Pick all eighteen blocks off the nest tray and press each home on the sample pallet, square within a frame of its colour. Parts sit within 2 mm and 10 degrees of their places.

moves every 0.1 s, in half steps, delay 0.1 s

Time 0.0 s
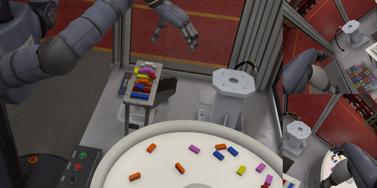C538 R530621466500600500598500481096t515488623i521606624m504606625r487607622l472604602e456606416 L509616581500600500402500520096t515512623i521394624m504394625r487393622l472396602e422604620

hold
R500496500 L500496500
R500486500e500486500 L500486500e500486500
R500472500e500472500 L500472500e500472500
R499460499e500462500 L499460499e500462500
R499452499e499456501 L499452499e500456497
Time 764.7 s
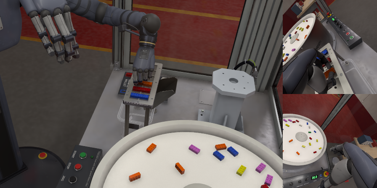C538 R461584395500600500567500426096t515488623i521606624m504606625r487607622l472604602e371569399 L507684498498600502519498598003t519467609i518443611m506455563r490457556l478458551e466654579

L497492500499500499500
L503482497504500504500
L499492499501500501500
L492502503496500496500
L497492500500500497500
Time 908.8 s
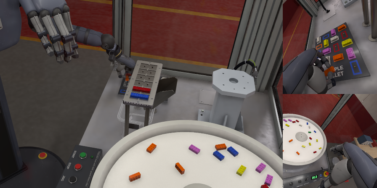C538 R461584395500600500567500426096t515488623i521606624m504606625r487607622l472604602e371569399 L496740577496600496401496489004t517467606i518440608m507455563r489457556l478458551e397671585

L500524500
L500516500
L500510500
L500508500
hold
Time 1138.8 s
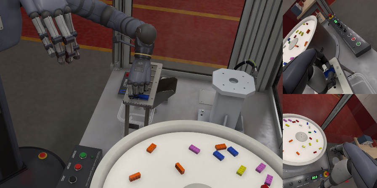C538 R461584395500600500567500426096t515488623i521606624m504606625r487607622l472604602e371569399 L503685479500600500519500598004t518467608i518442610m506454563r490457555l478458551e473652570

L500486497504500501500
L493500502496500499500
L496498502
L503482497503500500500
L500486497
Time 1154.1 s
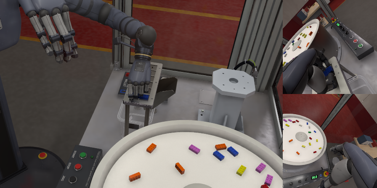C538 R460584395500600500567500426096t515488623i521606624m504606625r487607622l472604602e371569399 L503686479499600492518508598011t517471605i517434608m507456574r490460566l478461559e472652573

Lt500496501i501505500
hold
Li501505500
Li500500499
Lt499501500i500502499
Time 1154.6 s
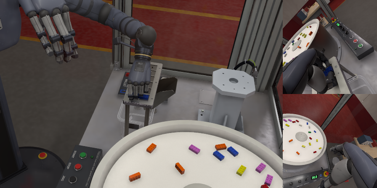C538 R460584395500600500567500426096t515488623i521606624m504606625r487607622l472604602e371569399 L503686479499600492518508598005t518467606i518439608m507456574r490460566l478461559e472652573

Lt500493496i501510494m500500498r500500498l501500499
L500504500t501485492i503517490m500500497r500500497l501500497
Lt502481490i504519488m500500497
Lm500500497r500500497l501500498
Lt502480489i504521487m500500497r500500497l501499498
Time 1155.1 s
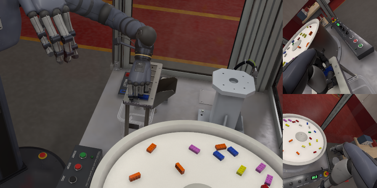C538 R461584395500600500567500426096t515488623i521606624m504606625r487607622l472604602e371569399 L503687479499600492518508598003t519467605i519440607m507456571r490460563l479460557e472652573

Lm500500497l500500498
Lm500500497r500500497l500500498
hold
Lm500500497r500499497l500499498
hold
hold
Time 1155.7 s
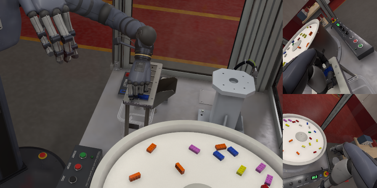C538 R460584395500600500567500426096t515488623i521606624m504606625r487607622l472604602e371569399 L503686479499600492519508598003t518467606i518440608m507456565r490459558l479460553e472652573

Lm500499498r500499498l500499499
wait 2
L500502500r499499499l500500499
L500500500
L500498500
hold
L500496500t502483490i504518488m500500499r500499500
L500496500501500499500t501487492i503514491m500499498r500499499l500499499
L501496499503500500500t500490494i502511493
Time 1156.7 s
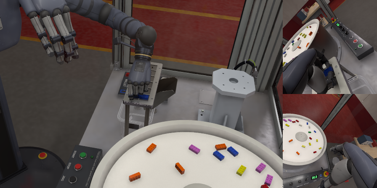C538 R461584395500600500567500426096t515488623i521606624m504606625r487607622l472604602e371569399 L503686479498600492519508598004t518467606i518440608m507455563r489457556l478458551e472652573

L500494500503500500500t501488493i503513492m500499500
Lt501485492i503515491m500500501l501500501
L500494500503500500500t501484490i502517489r500500501
L499494499t501481489i500519487m500501501
L500494500504500498500t502479487i503520486
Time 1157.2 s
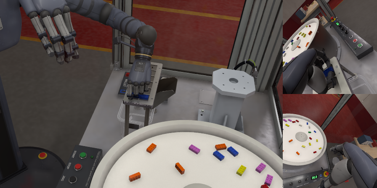C538 R461584395500600500567500426096t515488623i521606624m504606625r487607622l472604602e371569399 L503686479499600495518505598004t518467606i520441608m507454562r490457555l478458550e473651572

L501494499
L501492499503500500500t503479486
L501492499503500500500
hold
L500492500503500497500
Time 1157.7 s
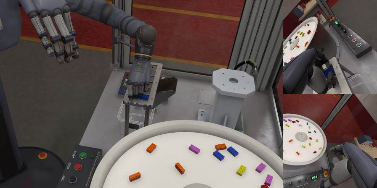C538 R461584395500600500567500426096t515488623i521606624m504606625r487607622l472604602e371569399 L503685479499600498519502598004t518467607i519441609m507455563r490457556l478458551e474651571

L500492500
L500490500
L500490500500500500500
hold
L499492499
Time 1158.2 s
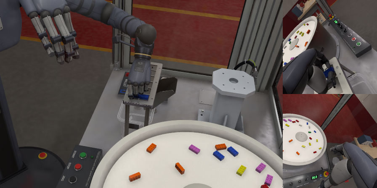C538 R461584395500600500567500426096t515488623i521606624m504606625r487607622l472604602e371569399 L503685479500600500519500598004t518467607i518441609m507455563r490457556l478458551e474650571

L499492499
L499490499500500500500
hold
L499490499t503476483i505522484
L499488499501500499500
hold
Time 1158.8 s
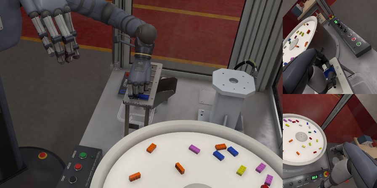C538 R461584395500600500567500426096t515488623i521606624m504606625r487607622l472604602e371569399 L503685479500600500519500598004t519467608i518441609m507455563r490457556l478458551e475650571

L499488499
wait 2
L500488500
L504486498501500501500
L501488499500498503500
L496498502496498499500
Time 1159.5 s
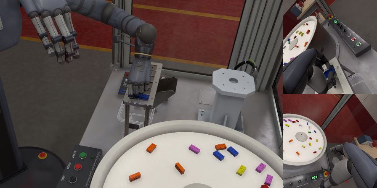C538 R461584395500600500567500426096t515488623i521606624m504606625r487607622l472604602e371569399 L503684479499600501520499598003t519467608i518442610m507455563r490457556l478458551e475650570

L492500503
L500490500501500501500
L503488497
L496498502499500499500
L493500502
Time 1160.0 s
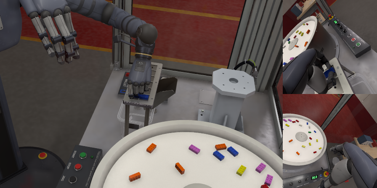C538 R461584395500600500567500426096t515488623i521606624m504606625r487607622l472604602e371569399 L503684479499600501519499598004t519467608i518442610m507455563r490457556l478458551e475650570

L500490500503500500500
L503486497
L496496502499500499500
L493500502
L500488500501500501500
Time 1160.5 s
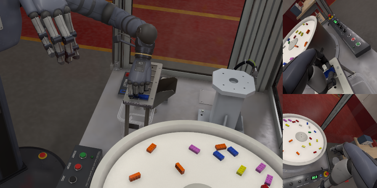C538 R461584395500600500567500426096t515488623i521606624m504606625r487607622l472604602e371569399 L503684479500600500519500598003t519467608i518442610m507455563r490457556l478458551e475650571

L501484499
L496496502499498499500
L493500502t502475481
L500488500501500501500
R497500500 L503484497
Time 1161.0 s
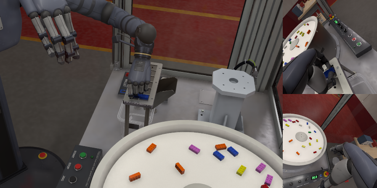C538 R461584395500600500567500426096t515488623i521606624m504606625r487607622l472604602e371569399 L503684479500600500518500598003t518467608i518442610m507455563r490457556l478458551e475650571

L494496500499500499500
L493500502
L500488500501500501500
L503484497
L494496500499500499500
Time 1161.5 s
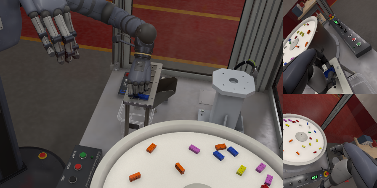C538 R461584395500600500567500426096t515488623i521606624m504606625r487607622l472604602e371569399 L503684479499600501519500598003t518467608i518442610m507455563r490457556l478458551e475650570

L493500502
L500488500503500500500
L503484497
L494496500499500499500
L493500502
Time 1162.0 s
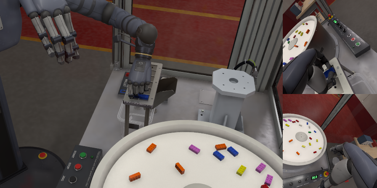C538 R461584395500600500567500426096t515488623i521606624m504606625r487607622l472604602e371569399 L503684479499600502519498598003t519467608i518442610m507455563r490457556l478458551e476649570

L500488500500500500500
L503484497503500503500
L494496500499500499500
L493500502
L500488500501500501500
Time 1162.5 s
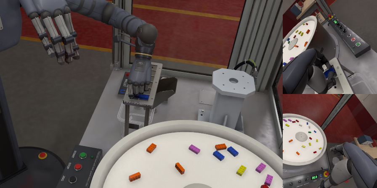C538 R461584395500600500567500426096t515488623i521606624m504606625r487607622l472604602e371569399 L503684479500600500519500598003t518467608i518442610m507455563r490457556l478458551e475649571

L504482496504500504500
L501486499
L500490500497498497500t502476483i505522482
L500492500
hold
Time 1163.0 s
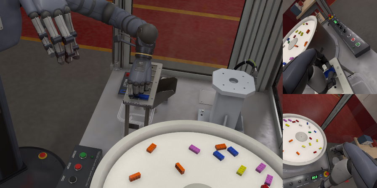C538 R461584395500600500567500426096t515488623i521606624m504606625r487607622l472604602e371569399 L503684479499600501519499598003t519467608i518442610m507455563r490457556l478458551e475649570

L499492499
hold
L497494500499500499500
L492502503497500497500
hold
L499490499503502503500
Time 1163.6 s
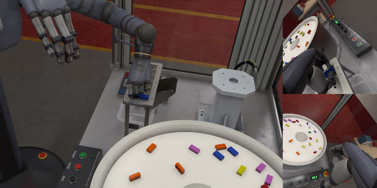C538 R461584395500600500567500426096t515488623i521606624m504606625r487607622l472604602e371569399 L503684479501600499518501598003t519467608i518442610m507455563r490457556l478458551e475649571

L501486496506502505500
L494498500500500500500
L492502503496500496500
L499490499500500500500
L500486497504500504500
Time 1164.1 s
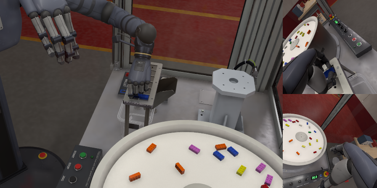C538 R461584395500600500567500426096t515488623i521606624m504606625r487607622l472604602e371569399 L503684479500600499519501598003t518467608i518442610m507455563r490457556l478458551e475649571

L494498500499500499500
L492502503
L499490499501500501500
L501486496
L494498500499500499500
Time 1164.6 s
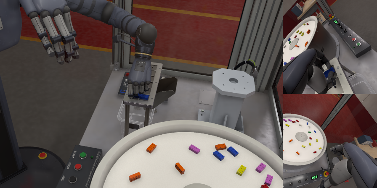C538 R461584395500600500567500426096t515488623i521606624m504606625r487607622l472604602e371569399 L503684479498600501519499598003t519467608i519442610m507455563r490457556l478458551e475649571

L492502503
L499490499503500500500
L500486497504502504500
L494498500499500499500
L492502503496500496500
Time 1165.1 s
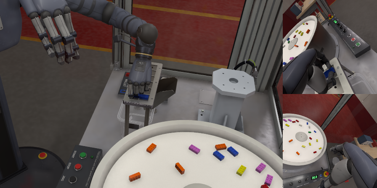C538 R461584395500600500567500426096t515488623i521606624m504606625r487607622l472604602e371569399 L503684479498600501519499598003t519467608i519442610m507455563r490457556l478458551e476649570

L499490499501500501500
L501486496
L494498500499500499500
L492502503
L499490499501500501500
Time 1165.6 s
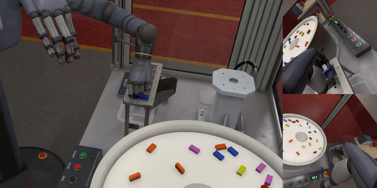C538 R461584395500600500567500426096t515488623i521606624m504606625r487607622l472604602e371569399 L503684479500600500518500598003t518467608i519442610m507455563r490457556l478458551e475649571

L501488499
L494498500499500499500
L492502503497500495500
L499490499501500501500
L503488497504502504500
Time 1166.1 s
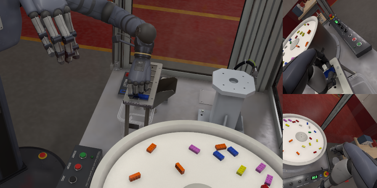C538 R461584395500600500567500426096t515488623i521606624m504606625r487607622l472604602e371569399 L503684479500600500518500598003t518467608i519442610m507455563r490457556l478458551e475649571

L494498500499500499500
L492502503495500493500
L499490499501500501500
L503488497
L494498500499500499500
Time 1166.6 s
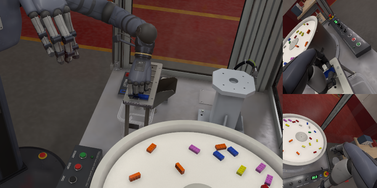C538 R461584395500600500567500426096t515488623i521606624m504606625r487607622l472604602e371569399 L503684479498600501519499598003t519467608i519442610m507455563r490457556l478458551e475649571

L492502503
L499490499501500501500
L503488497
L494498500499500499500
L492502503497500495500
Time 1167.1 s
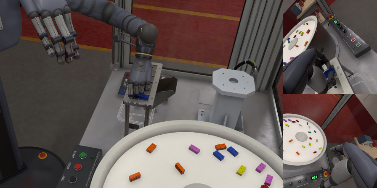C538 R461584395500600500567500426096t515488623i521606624m504606625r487607622l472604602e371569399 L503684479498600501519499598003t519467608i519442610m507455563r490457556l478458551e476649570

L499492499501500501500
L503488497
L494498500499500499500e500492508
L492502503495500493500
L499492499501502501500
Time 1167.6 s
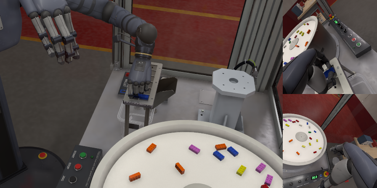C538 R461584395500600500567500426096t515488623i521606624m504606625r487607622l472604602e371569399 L503684479500600500518500598003t518467608i519442610m507455563r490457556l478458551e476648571

L503488497
L494498500499500499500
L492502503
L499492499501500501500
L503488497
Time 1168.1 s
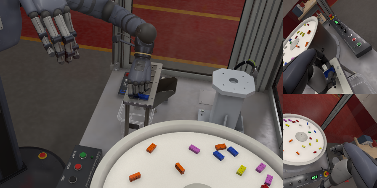C538 R461584395500600500567500426096t515488623i521606624m504606625r487607622l472604602e371569399 L503684479500600500519501598003t518467608i518442611m507455563r490457556l478458551e475648572

L494498500500500497500
L492502503497500495500
L499492499501500501500
L503488497
L494498500499500499500
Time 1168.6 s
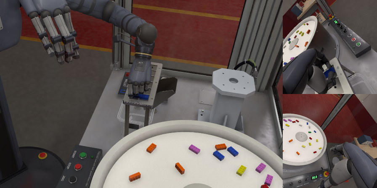C538 R461584395500600500567500426096t515488623i521606624m504606625r487607622l472604602e371569399 L503684479498600501519499598003t519467608i519442610m507455563r490457556l478458551e476648571

L492502503496500496500
L499492499501500501500
L503488497t503477484
L494498500499500499500
L492502503494500495500
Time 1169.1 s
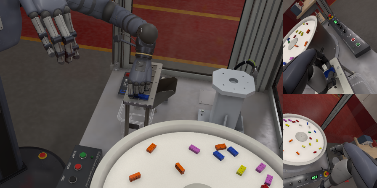C538 R461584395500600500567500426096t515488623i521606624m504606625r487607622l472604602e371569399 L503684479498600501519499598003t519467608i519442610m507455563r490457556l478458551e476648571

L499492499501500501500
L503488497
L494498500500500497500
L492502503495500493500
L499492499501500501500
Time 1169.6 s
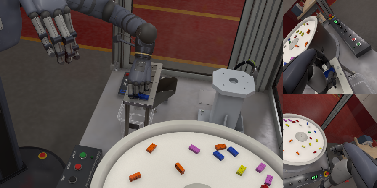C538 R461584395500600500567500426096t515488623i521606624m504606625r487607622l472604602e371569399 L503684479500600500519500598003t519467608i519442610m507455563r490457556l478458551e476648571

L503488497
L494498500499500499500
L492502503
L499492499501500501500
L501488499
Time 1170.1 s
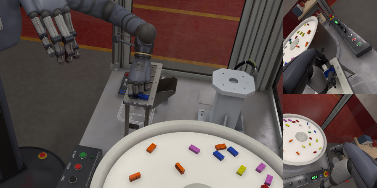C538 R461584395500600500567500426096t515488623i521606624m504606625r487607622l472604602e371569399 L503684479500600500519500598003t518467608i519442610m507455563r490457556l478458551e476648572

L494498500499500499500
L492502503494500495500
L499492499501500501500
L503488497
L494498500499500499500
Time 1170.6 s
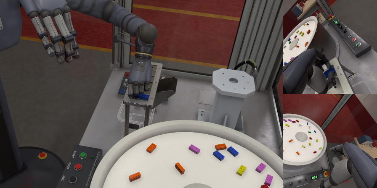C538 R461584395500600500567500426096t515488623i521606624m504606625r487607622l472604602e371569399 L503684479498600501519499598003t519467608i519442610m507455563r490457556l478458551e476648571

L492502503495500493500
L499492499501500501500
L503486497505500507500
L501488499501500501500
L499492499498500496500
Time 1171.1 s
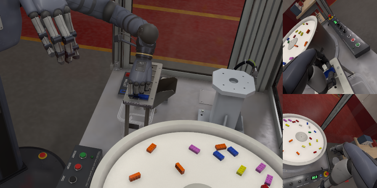C538 R461584395500600500567500426096t515488623i521606624m504606625r487607622l472604602e371569399 L503684479497600502519499598003t519467608i519442610m507455563r490457556l478458551e476648570

L497492500
hold
hold
L494500500497500497500
L490504502496500496500
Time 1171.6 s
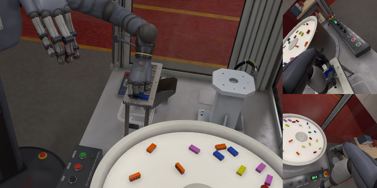C538 R461584395500600500567500426096t515488623i521606624m504606625r487607622l472604602e371569399 L503684479499600501519499598003t519467608i519442610m507455563r490457556l478458551e476647571

L497496497500500500500
L503486494507500507500
L497496497501500501500
L492504500495500493500
L496496499499500499500
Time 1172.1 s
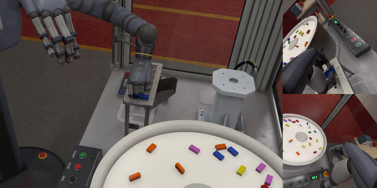C538 R461584395500600500567500426096t515488623i521606624m504606625r487607622l472604602e371569399 L503684479499600500519500598003t519467608i519442610m507455563r490457556l478458551e476647571

L501486496505500507500
L497496497501500501500
L492504500495500493500
L496496499499500499500
L501486496505500507500
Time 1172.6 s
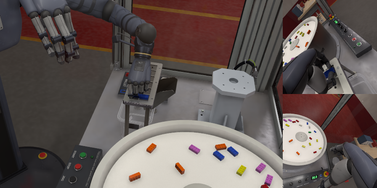C538 R461584395500600500567500426096t515488623i521606624m504606625r487607622l472604602e371569399 L503684479501600499519501598003t519467608i519442610m507455563r490457556l478458551e476647572

L497496497501500501500
L490504502495500493500
L496496499499500499500
L501486496505500507500
L497496497501500501500
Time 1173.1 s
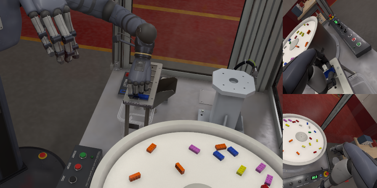C538 R461584395500600500567500426096t515488623i521606624m504606625r487607622l472604602e371569399 L503684479499600501519499598004t519467608i519442610m507455563r490457556l478458551e476647571

L490504502495500493500
L496496499499500499500
L501488496505500507500
L497496497501500501500
L490504502495500493500
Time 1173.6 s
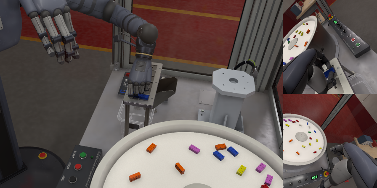C538 R461584395500600500567500426096t515488623i521606624m504606625r487607622l472604602e371569399 L503684479497600502519499598004t519468608i519443610m507455563r490457556l478458551e477647570

L496496499499500499500
L501486496505500507500
L497494497501500501500
L489502501495500493500t504476484i505522481
L496494499499500499500
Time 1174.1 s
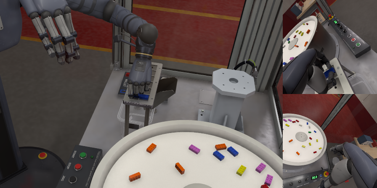C538 R461584395500600500567500426096t515488623i521606624m504606625r487607622l472604602e371569399 L503684479499600501519500598004t519467608i519442610m507455563r490457556l478458551e476647571

L501486496505500507500
L497494497501500501500
L490502502495500493500e494490519
L496494499497500497500
L501486496503500505500
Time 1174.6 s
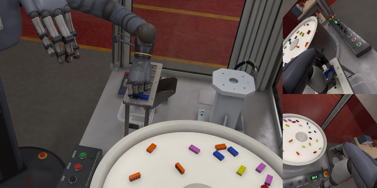C538 R461584395500600500567500426096t515488623i521606624m504606625r487607622l472604602e371569399 L503684479500600500519500598004t518467608i518442610m507455563r490457556l478458551e476646572

L496494499501500501500
L490500502495498493500
L496494499499498499500
L501488496505500507500
L496494499501500501500
